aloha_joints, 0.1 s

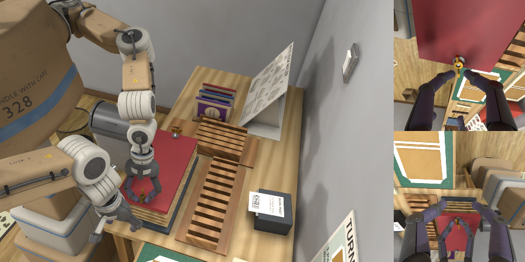R joints 102 24 -109 94 -66 13 -21, 414 -161 200, -1 17 -99, -100 -4 0, 49, tips 0 -33 146, 0 33 147. L joints 91 -13 -105 59 -65 10 3, 415 -48 159, 3 -21 -98, 95 30 -4, 16, tips 0 16 146, 0 -16 147. Torso joints 588. Base. Camera 680 -473 914, -19 69 -69, 94 32 6
[1.593, -0.228, -1.839, 1.031, -1.128, 0.179, 0.044, 0.12, 0.000, 0.016, 0.146, 0.000, -0.016, 0.147, 1.776, 0.412, -1.896, 1.634, -1.158, 0.227, -0.366, 0.39, 0.000, -0.033, 0.146, 0.000, 0.033, 0.147, 0.588, 0.000, 0.000, 0.000]

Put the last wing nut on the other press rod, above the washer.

[1.600, -0.227, -1.834, 1.035, -1.134, 0.183, 0.047, 0.13, 0.000, 0.017, 0.146, 0.000, -0.016, 0.147, 1.776, 0.412, -1.896, 1.635, -1.158, 0.227, -0.366, 0.39, 0.000, -0.034, 0.146, 0.000, 0.033, 0.147, 0.588, 0.000, 0.000, 0.000]
